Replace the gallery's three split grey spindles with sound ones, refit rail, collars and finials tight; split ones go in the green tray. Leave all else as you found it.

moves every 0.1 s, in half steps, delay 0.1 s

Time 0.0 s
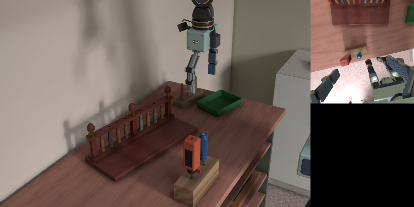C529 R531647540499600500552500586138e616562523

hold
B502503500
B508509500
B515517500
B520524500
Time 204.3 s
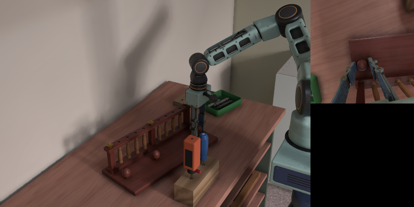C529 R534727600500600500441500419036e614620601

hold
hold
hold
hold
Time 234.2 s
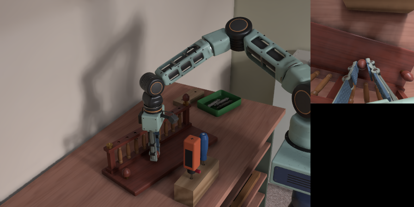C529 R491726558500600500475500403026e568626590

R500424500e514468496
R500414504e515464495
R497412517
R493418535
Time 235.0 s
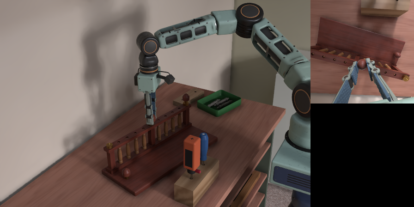C529 R489694573500600499475499403026e575614589

R495488529
hold
R499500502
hold
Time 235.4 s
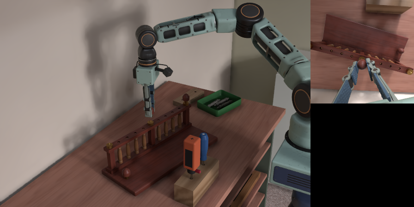C529 R488692579500600499475499403026e575614589

R500502500e500508504
R500512500
R501522503
R499522502
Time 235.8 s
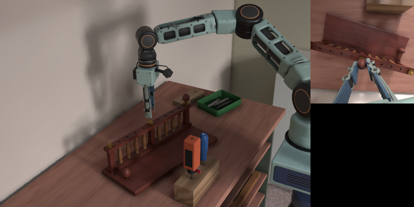C529 R488694579500600500475500403026e575615590

R500520500
R500514500
R500510500
R500508500
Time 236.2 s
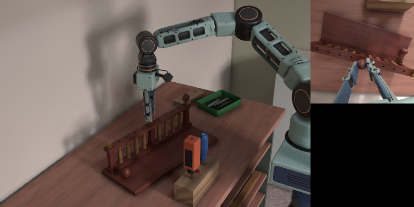C529 R488698579500600500475500403026e575617590

R500508500
R500508500
hold
hold
R500508500500546500500
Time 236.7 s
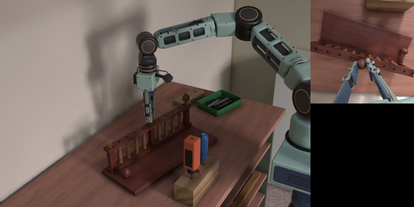C529 R488698579500600500475499403026e575617590

R500508500500592500500e498484492
R500508500500608500500e497482489
R499508497500612500500e496478486
R499508497500612500500e495476485
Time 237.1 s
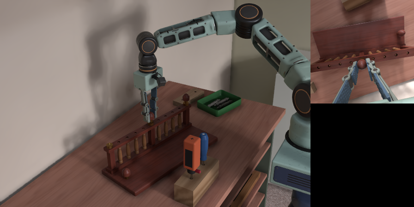C529 R488698579499600500429499430026e575614589

R499508497500610500500e494474483
R498508496500610500500e492476482
R498508496500612500500e492478482
R498508496500612500500
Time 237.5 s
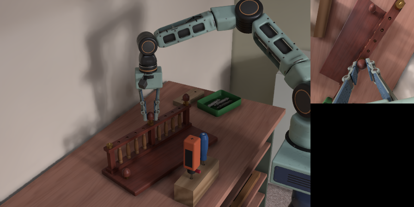C529 R488698580500600500400500506026e574608585

R497508498500610500500
R495508497500610500500
R495508497500610500500e490480478
R497506498500610500500e490482481
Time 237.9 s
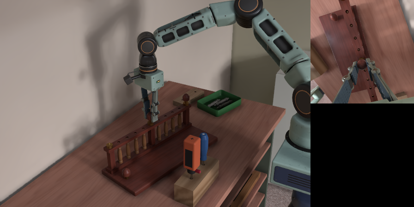C529 R488698579500600500438500578026e572602580

R497506498500610500500
R496506500500612500500
R496506500500612500500e489482475
R497506501502612501500
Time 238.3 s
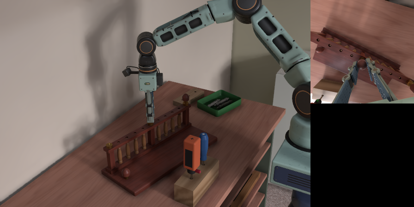C529 R488698579500600500516500599026e570597574

R496506502502614501500
R496506502500612500500e487486474
R498506503500610500500
R498506503502612501500
